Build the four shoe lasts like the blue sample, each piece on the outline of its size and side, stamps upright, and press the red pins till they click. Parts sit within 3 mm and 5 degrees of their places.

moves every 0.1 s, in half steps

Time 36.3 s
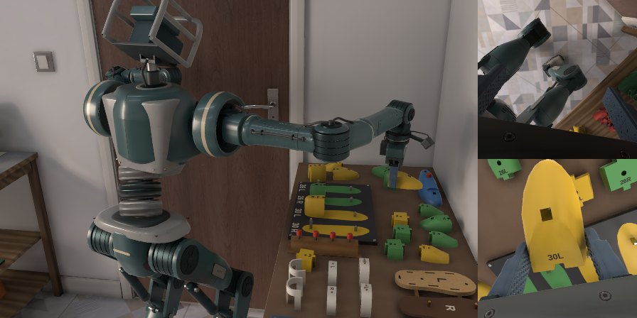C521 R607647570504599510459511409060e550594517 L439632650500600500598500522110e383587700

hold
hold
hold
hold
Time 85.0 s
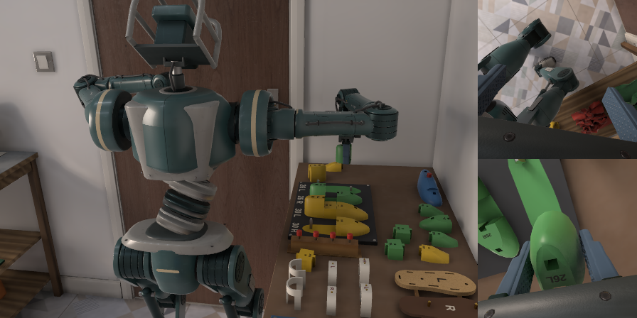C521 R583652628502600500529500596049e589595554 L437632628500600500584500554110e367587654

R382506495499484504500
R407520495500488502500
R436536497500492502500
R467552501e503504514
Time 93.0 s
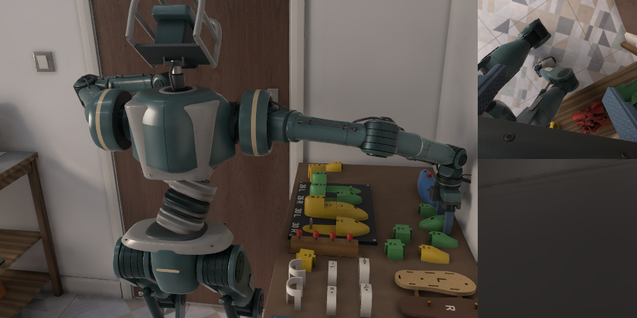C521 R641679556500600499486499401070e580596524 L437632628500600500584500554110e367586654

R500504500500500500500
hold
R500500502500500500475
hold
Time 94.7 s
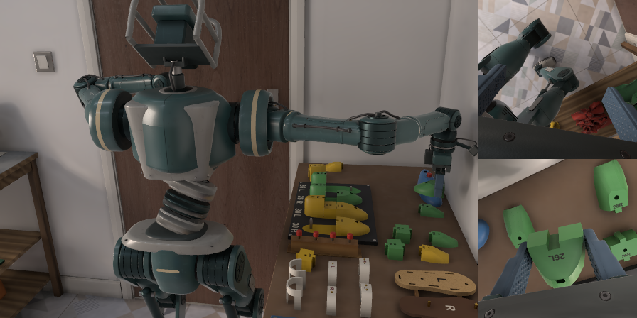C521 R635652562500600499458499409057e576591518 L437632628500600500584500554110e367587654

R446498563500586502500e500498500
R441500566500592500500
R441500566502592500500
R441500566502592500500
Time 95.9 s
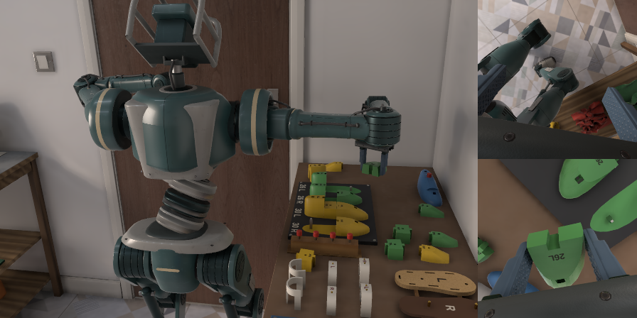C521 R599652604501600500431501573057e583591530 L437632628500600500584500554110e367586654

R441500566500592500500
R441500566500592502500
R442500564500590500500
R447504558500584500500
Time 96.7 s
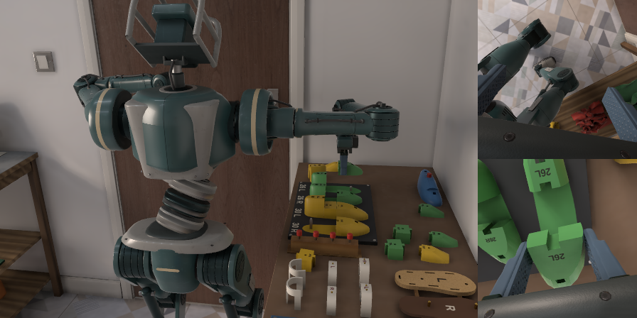C521 R582661623501600500518500598057e589594550 L437632628500600500584500554110e367586654

R500568502500504500500
R500550500
R500526500500500500500
R500508500
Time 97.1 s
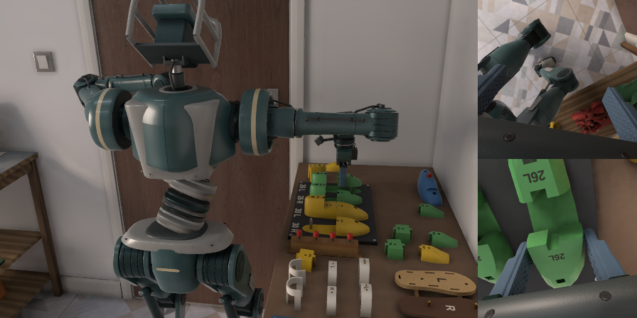C521 R582670624500600500519500598057e589596552 L437632628500600500584500554110e367586654

hold
hold
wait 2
R498504500500502500500
R496508501
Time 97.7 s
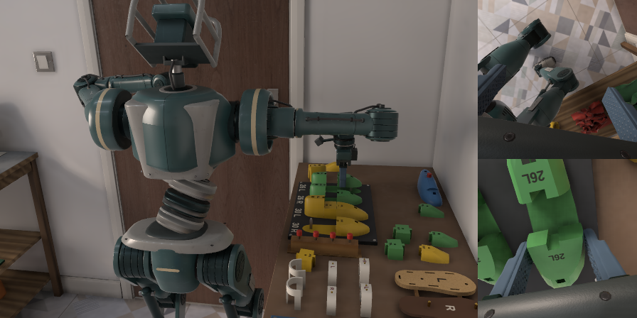C521 R582671624500600500520500598057e589596552 L437632628500600500584500554110e367586654

R498512498498502500500
R500516498
R500518500
R500518500
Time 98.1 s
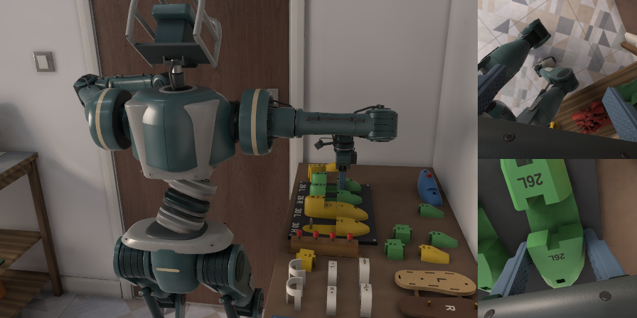C521 R582674623500600499520501598057e589597554 L437632628500600500584500554110e367586654

R502516500
R502512500
R500506500
hold
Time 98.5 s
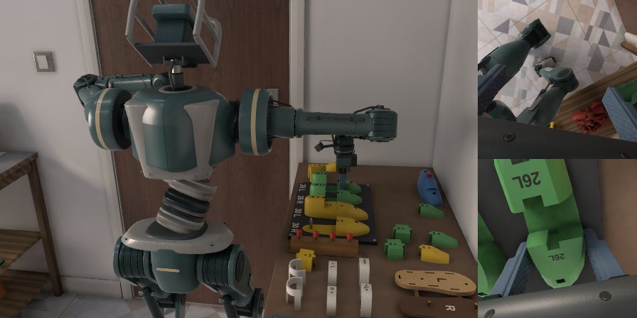C521 R582676623500600500520500598057e589597554 L437632628500600500584500554110e367586654

hold
R500500500500500500500
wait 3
R500500500500500500511
hold
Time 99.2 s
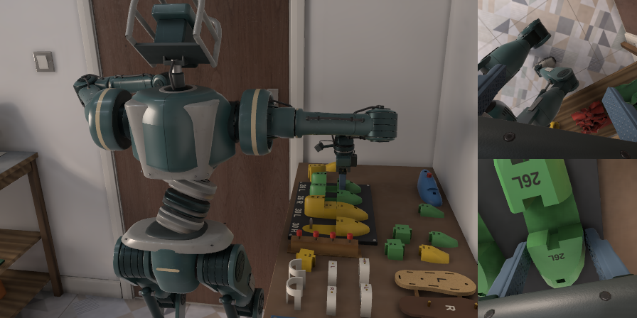C521 R582676624500600500520500598066e589597554 L437632628500600500584500554110e367586654

hold
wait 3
R500490500
R500474500
R500440500
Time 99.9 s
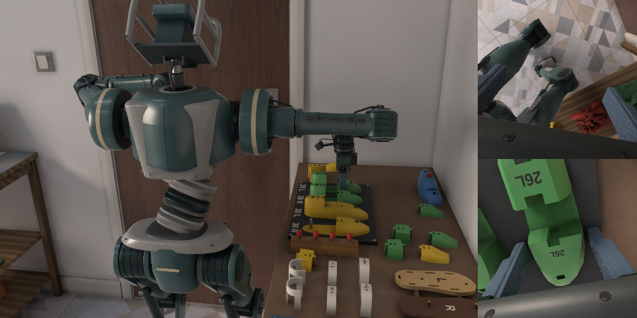C521 R582673623500600500520500598068e589597553 L437632628500600500584500554110e367586654

R500414500
R499408506
R500420518498498500494
R502450549
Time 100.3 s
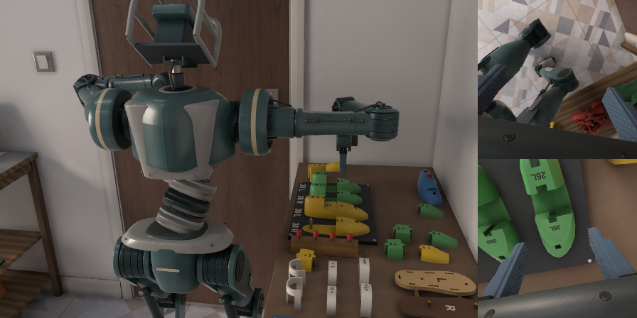C521 R582656625501600500520500598065e589595552 L437632628500600500584500554110e367586654

R505480581500496500500
R505496609500494500500
R506502623500494500500
R507506629500494500500e478516625
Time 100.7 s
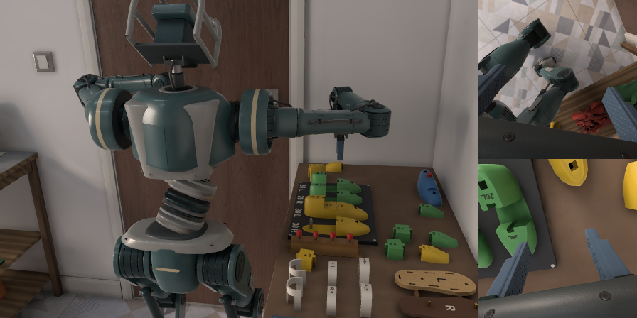C521 R584653646500600499517501599062e589599572 L437632628500600500584500554110e367586654

R507512629502494500500e468506626
R507524619502496500500e459510613
R506536605502496500500
R505536571
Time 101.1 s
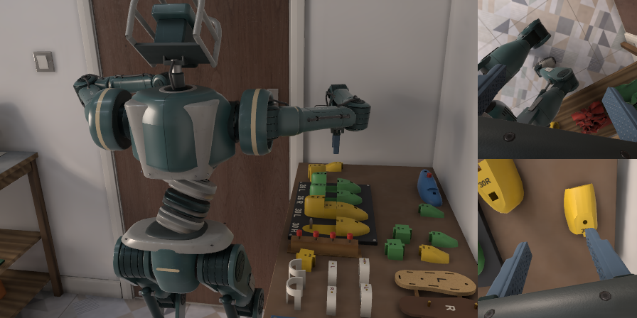C521 R585658670499600499513501599062e580601597 L437632628500600500584500554110e367586654

R504524538502498498500
R503512514
hold
hold
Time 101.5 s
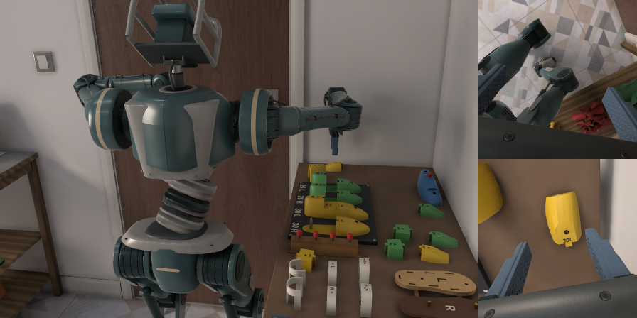C521 R586661675500600500512500599062e577603602 L437632628500600500584500554110e367586654

R502500500
hold
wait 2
R506510507
R511520514
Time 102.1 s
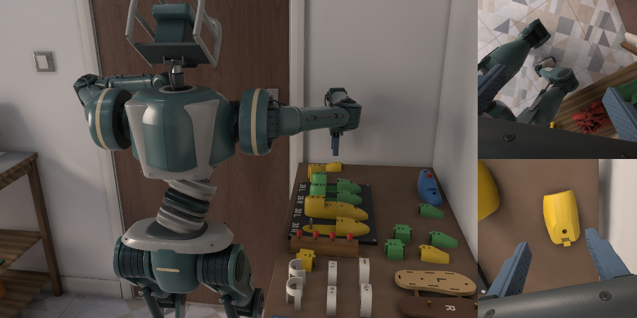C521 R587662676500600500512500599062e577603602 L437632628500600500584500554110e367586654

R509528512
R504528507
R500536502
R500548500
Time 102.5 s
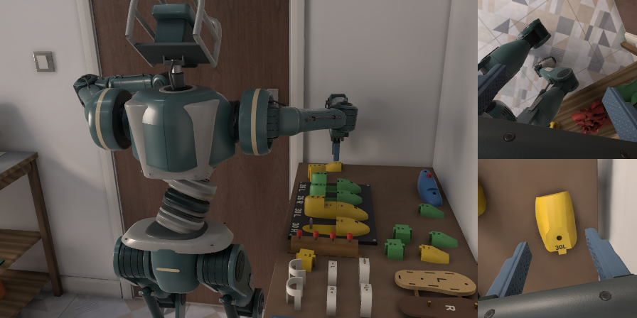C521 R587669677500600500512500599062e575605605 L437632628500600500584500554110e367586654

R500552500
R500546500
R498536500
R500526500
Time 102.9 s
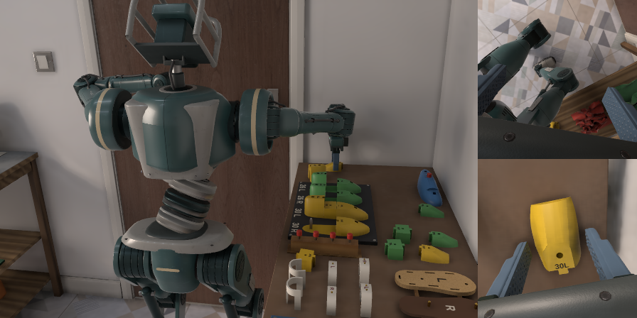C521 R587678677500600500512500599062e573609606 L437632628500600500584500554110e367586654

R500512500
hold
hold
R500500500500500500475
hold
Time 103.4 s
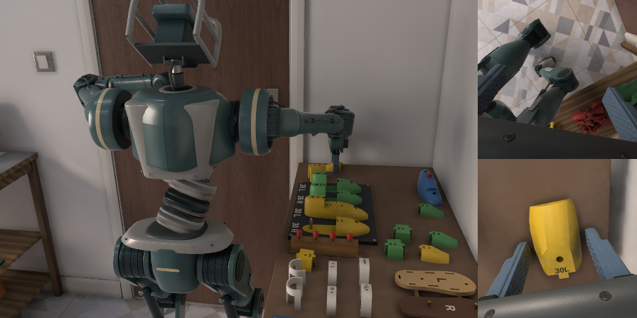C521 R587679677500600500512500599060e573610606 L437632628500600500584500554110e367586654

hold
hold
hold
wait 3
R500486500
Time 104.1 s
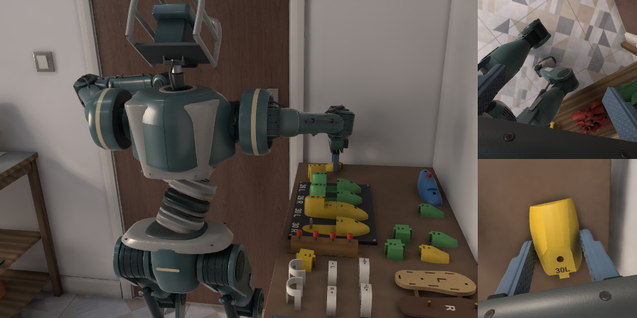C521 R587679677500600500512500599050e573610606 L437632628500600500584500554110e367586654

R500466500
R500430502
R500400500
R499386496500494500500
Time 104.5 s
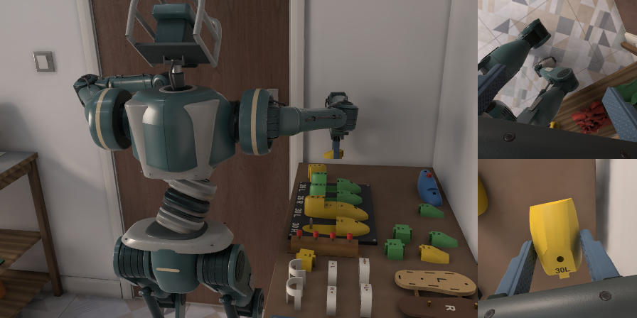C521 R588663677500600500512500599050e575605604 L437632628500600500584500554110e367586654

R496394489500484500500
R486424474500458500500
R479458460500436500500
R475484448500418500500
